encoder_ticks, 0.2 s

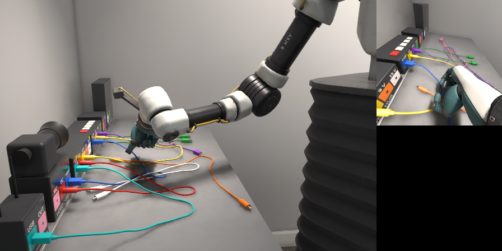R joints 2 29 84 -15 -94 141, 354 -566 818, 34 -33 -88, -71 -71 -1, 12, tips 17 28 107, 17 66 108, 6 43 74, -10 40 66, -21 39 60. Torso joints 384. Base. Camera 730 225 1132, -58 -77 -26, -80 60 0
2076,2380,3008,1877,973,3657,12,17,28,107,17,66,108,6,43,74,-10,40,66,-21,39,60,384,0,0,2048

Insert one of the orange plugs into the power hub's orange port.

2120,2369,2935,1860,996,3658,12,18,28,106,17,66,108,6,43,75,-10,41,66,-21,39,60,384,0,0,2048
